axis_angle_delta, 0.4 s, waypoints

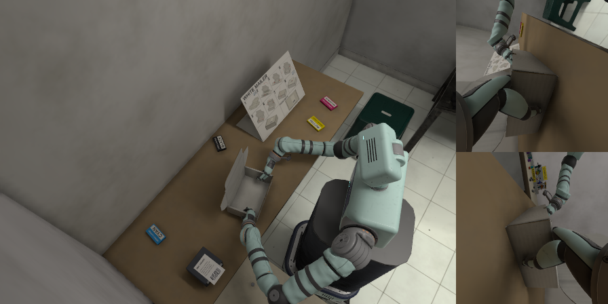R 470 -108 27, 52 25 -82, -8 97 25, 13, tips 11 31 106, 17 57 104, 4 56 104. L 475 120 25, 53 -17 -83, 8 99 -15, 5, tips 11 -31 104, 17 -48 105, 4 -49 105. Base. Camera 260 633 1542, 24 -46 -86, -93 -36 -6

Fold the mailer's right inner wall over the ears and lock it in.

right position: 0.0 -0.1 -1.2; rotation: -0.91 -0.20 -0.37 5.5; gripper: 0.0; thumb: 0.3 1.7 -0.6; index: 0.0 -0.2 0.0; middle: 0.0 -0.2 -0.1
left position: 0.2 -0.1 -0.6; rotation: 0.22 -0.97 -0.11 0.9; gripper: 0.0; thumb: 0.2 -1.1 -0.4; index: 0.0 0.4 -0.2; middle: 0.0 0.4 -0.2
base: 0.0 0.0 0.0
